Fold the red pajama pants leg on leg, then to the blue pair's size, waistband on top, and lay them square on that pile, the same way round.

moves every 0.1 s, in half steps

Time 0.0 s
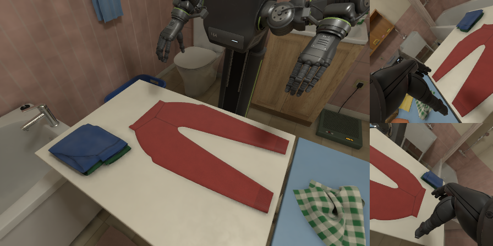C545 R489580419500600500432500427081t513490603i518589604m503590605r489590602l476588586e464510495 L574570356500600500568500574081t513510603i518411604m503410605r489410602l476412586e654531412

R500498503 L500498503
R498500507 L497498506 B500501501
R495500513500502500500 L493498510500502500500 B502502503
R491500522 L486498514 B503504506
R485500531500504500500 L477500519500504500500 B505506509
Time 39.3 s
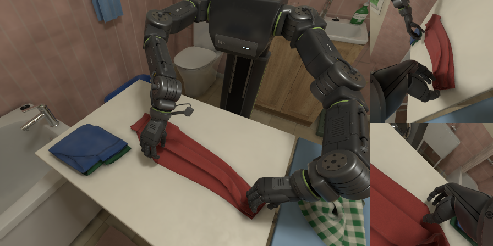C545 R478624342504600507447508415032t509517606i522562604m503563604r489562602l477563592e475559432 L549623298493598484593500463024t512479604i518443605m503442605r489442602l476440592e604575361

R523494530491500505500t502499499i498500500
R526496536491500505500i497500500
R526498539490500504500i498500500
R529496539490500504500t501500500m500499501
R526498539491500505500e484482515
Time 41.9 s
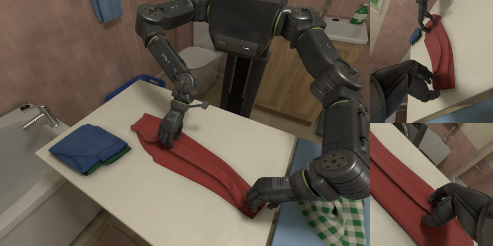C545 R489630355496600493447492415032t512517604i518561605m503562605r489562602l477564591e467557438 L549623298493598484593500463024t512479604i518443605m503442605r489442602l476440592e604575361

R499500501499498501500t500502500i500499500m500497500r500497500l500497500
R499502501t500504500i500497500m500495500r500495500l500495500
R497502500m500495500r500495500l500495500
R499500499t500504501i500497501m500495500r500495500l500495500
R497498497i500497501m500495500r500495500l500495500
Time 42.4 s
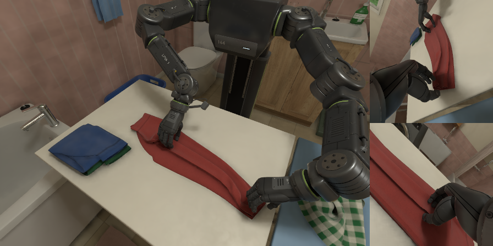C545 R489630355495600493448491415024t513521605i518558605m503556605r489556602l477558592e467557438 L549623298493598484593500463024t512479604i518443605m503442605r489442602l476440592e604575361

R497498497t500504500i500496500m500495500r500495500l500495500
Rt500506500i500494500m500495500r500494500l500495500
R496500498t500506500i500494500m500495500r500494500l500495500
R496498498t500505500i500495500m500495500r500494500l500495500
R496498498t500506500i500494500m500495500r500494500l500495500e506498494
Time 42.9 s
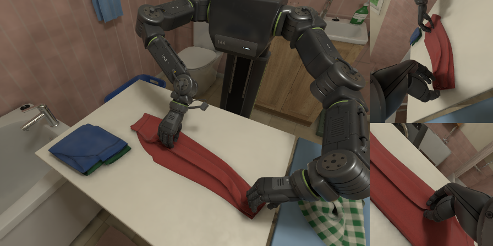C545 R488630354495600493448491415011t513527605i518551606m503549605r489548602l477551592e467557438 L549623298493598484593500463024t512479604i518443605m503442605r489442602l476440592e604575361

R497498497t500506500i500494500m500495500r500494500l500495500
Rt500506500i500494500m500494500r500494500l500495500
Rt500506500i500493500m500494500r500494500l500495500
Rt500507500i500493499m500494500l500495500
Rt500508499i500494498m500494499l500495500
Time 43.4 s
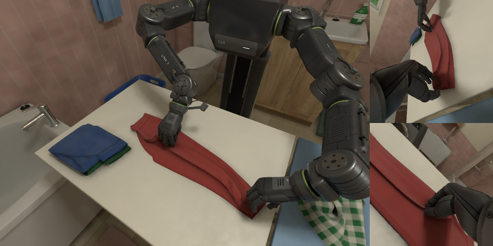C545 R488630353495600493448491415000t512532606i518544606m503542607r489539603l476543592e467557437 L549623298493598484593500463024t512479604i518443605m503442605r489442602l476440592e604575361

Rt500509498i499497499m500497498
Rt501514496i499493497m501494497
Rt501519494i498490497m501493497l501499500
Rt502521493i499488496m501492497
hold
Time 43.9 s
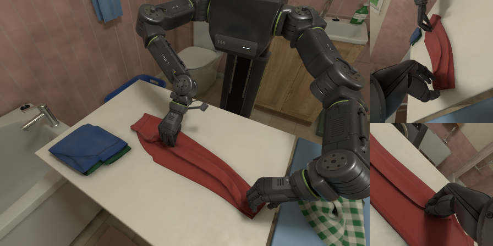C545 R488630353495600493448491415000t512533606i518544606m502541607r489539603l477540592e467557437 L549623298493598484593500463024t512479604i518443605m503442605r489442602l476440592e604575361

hold
Rt502522492
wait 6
R496490498
R493480496503500497500
R489472488504500496500
R485470484509500495500
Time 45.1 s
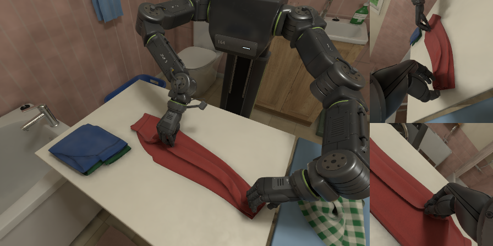C545 R487628352496600494448493415000t512534606i520543606m502541607r489539603l477540592e467556437 L549623298493598484593500463024t512479604i518443605m503442605r489442602l476440592e604575361

R482472478510500493500t502521493
R479476476511500492500
R479482473511500492500
R481488477509500495500
R488492484506500497500
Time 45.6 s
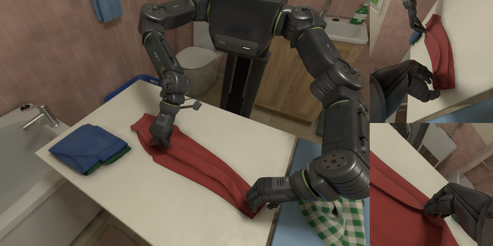C545 R483624347501600502448502415000t512534606i520543606m502541607r489539603l477540592e470556435 L549623298493598484593500463024t512479604i518443605m503442605r489442602l476440592e604575361

R493496493
hold
hold
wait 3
R494498497501500499500
R489500491503500497500
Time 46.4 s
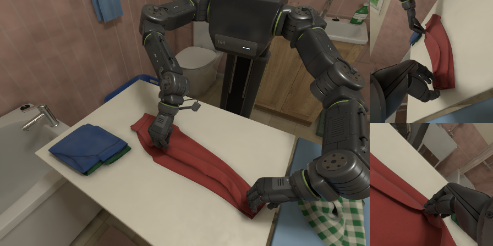C545 R482624346501600503448503415000t512534606i520543606m502541607r489539603l477540592e471556434 L549623298493598484593500463024t512479604i518443605m503442605r489442602l476440592e604575361

R482502484506500494500
R479504478507500493500
R478508477510502493500
R479512478510502493500
R481516480509500495500
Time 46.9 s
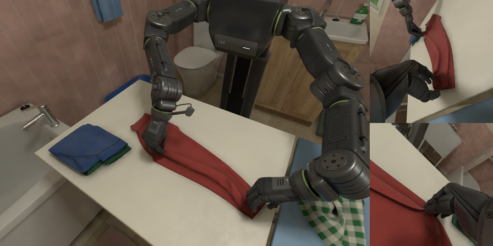C545 R479625341506599509448511415000t512534606i520543606m502541607r489539603l477540592e476561431 L549623298493598484593500463024t512479604i518443605m503442605r489442602l476440592e604575361

R482520484509500495500
R485522487507500496500
R489522494507500496500
hold
R496506501501500499500
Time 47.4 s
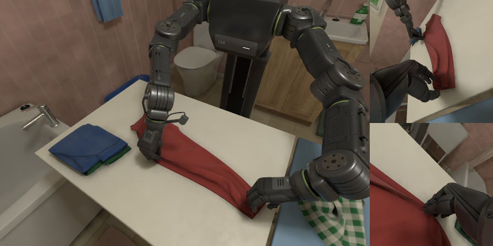C545 R476629338509598515448517416000t512534606i520543606m502541607r489539603l477540592e484567427 L549623298493598484593500463024t512479604i518443605m503442605r489442602l476440592e604575361

R498502504
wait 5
R500498506
hold
hold
hold
R500498506 L498502507
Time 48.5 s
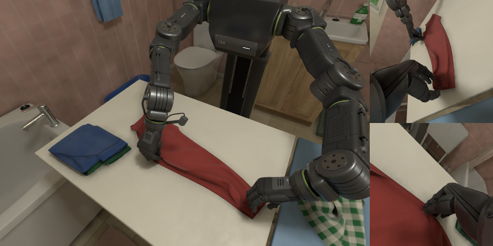C545 R476630338509598515448517416000t512534606i520543606m502541607r489539603l477540592e484567427 L549623298493598484593500463024t512479604i518443605m503442605r489442602l476440592e604575361

L500508508
L498516510
L500522511
L498524513501502499500
L498526513
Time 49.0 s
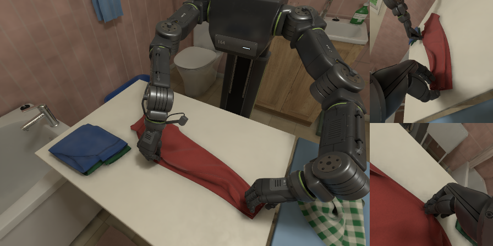C545 R476630339509598515448517416000t512534606i520543606m502541607r489539603l477540592e484567427 L548627299493598484593500463024t512479605i518443605m503442605r489442602l476440592e605577361

L498522513
L498518510
L500512508
hold
hold
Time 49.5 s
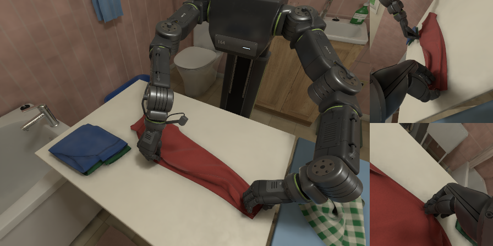C545 R476630339509598515448517416000t512534606i520543606m502541607r489539603l477540592e484567427 L548631300494599484593500462024t512479604i518443605m503442605r489442602l476440592e604579362

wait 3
L498500504
L498502504
L498504504
L500504503
L500504503i500499500
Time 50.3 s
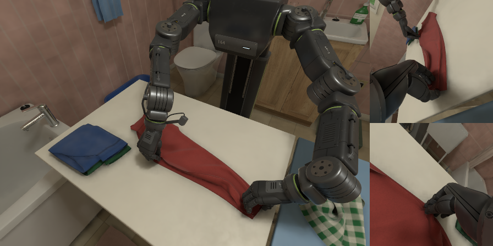C545 R476630339509598515448517416000t512534606i520543606m502541607r489539603l477540592e484567427 L548631300493599484593500462024t512479605i518443605m503443605r489442602l476440592e604579362

hold
Lm500499500
hold
hold
Li500498500
hold
hold
Li500498501m500498501
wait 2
Lt500495500i500503500m500504500r500506500l500505500
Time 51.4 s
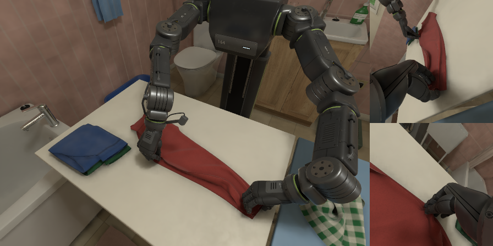C545 R476629339509598515448517416000t512534606i520543606m502541607r489539603l477540592e484567427 L548631300493599484593500462024t512479605i518443605m503442605r489442602l476440592e603579362

Li500504500m500505500
Lt500495500i500505500m500505500l501505500
Lt500495500i500504500m500505500r500506500l501505500
R501498504 L503504503t500495500i500505500m500505500r500506500l500505500
Lt500495500i500505500m500505500r500506500l500505500
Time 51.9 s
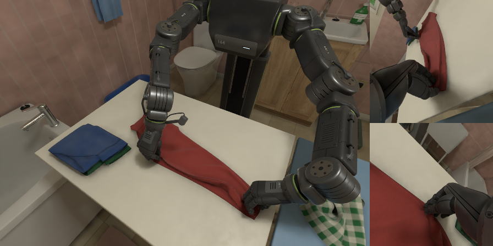C545 R476630339509598515448517416000t512534606i520543606m502541607r489539603l477540592e484567427 L548631300493599484593501462011t512472605i517448605m503449605r489451603l477448592e603579362

Lt500495500i500505500m500505500r500506500l500505500
Lt500495500i500505500m500505500r500506500l500505500
L503502503t501495500i500505500m500505500r500506500l500505500
Lt501494500i500506500m500505500r500506499l500505500
L503504503t501494500i500506500m500505500l500505500
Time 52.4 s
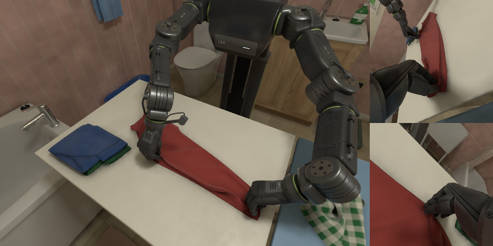C545 R476629339509598515448517416000t512534606i520543606m502541607r489539603l477540592e484567427 L548631300493599484593501462000t512467605i517453606m503456606r489459603l476455592e603579362

Lt500492499i500508498m500506499l500505500
Lt501491498i500506498m500502499
Lt501482494i499510497m501505498
Lt503472489i498515494m501508496
Lt503469487i498516493m501509496
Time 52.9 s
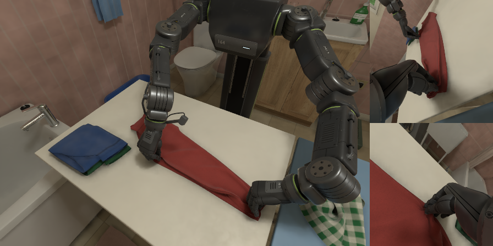C545 R476629339509598515448517416000t512534606i520543606m502541607r489539603l477540592e484567427 L548631300493599484593500462000t513466606i518456606m503459606r489462602l476460592e603579362

hold
hold
L504502504
L503502503
Lt504482491
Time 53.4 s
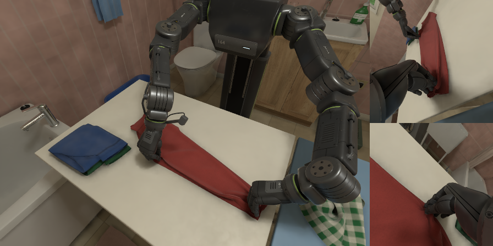C545 R476629339509598515448517416000t512534606i520543606m502541607r489539603l477540592e484567427 L548631300493599484593500462000t511454603i520459605m502461605r489462602l476460592e603579362

hold
L501504504
hold
L503502503
L503502503
hold
hold
L503504503
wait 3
L504496504
L508488506499498499500
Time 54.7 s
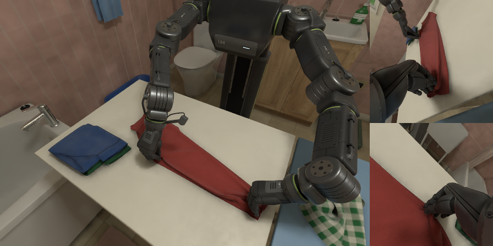C545 R476629339509598515448517416000t512534606i520543606m502541607r489539603l477540592e484567427 L548631300493599484593500462000t511452602i519460605m503462605r489462602l476460592e603579362

L513480510
L515476513
L521476519
L524482522
L526488525
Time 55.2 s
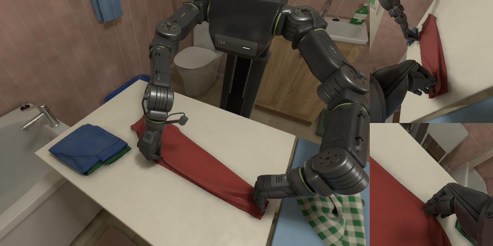C545 R476629339509598515448517416000t512534606i520543606m502541607r489539603l477540592e484567427 L552628303494598484593499463000t511452602i519460605m502462605r489462602l476460592e612579362

L528492526
L526494527
L522496526
L514498520500500500500
L508498511
